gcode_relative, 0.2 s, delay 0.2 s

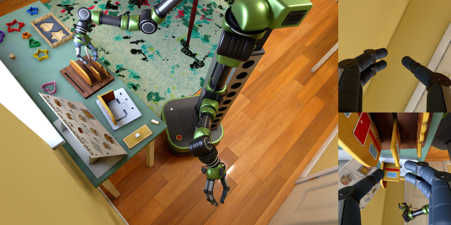R 674 -189 914, -18 59 -79, -88 -45 -14, 33, tips 0 -26 145, 12 24 146, -12 24 146. L 207 695 970, 14 92 -36, -93 0 -36, 24, tips 0 21 145, 12 -20 147, -12 -20 147. Base. Camera 493 748 1927, -17 -45 -88, -97 22 7

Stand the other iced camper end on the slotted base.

T1 G91 G1 X-1.9 Y6.5 Z-17.4 A0.0 B0.0 C0.0 S21.8
T1 M100 (thumb) 0.0 1.0 0.0
T1 M100 (index) 0.0 -1.3 0.0
T1 M100 (middle) 0.0 -1.3 -0.1
T2 G91 G1 X0.0 Y0.0 Z0.0 A0.0 B0.0 C0.0 S23.4
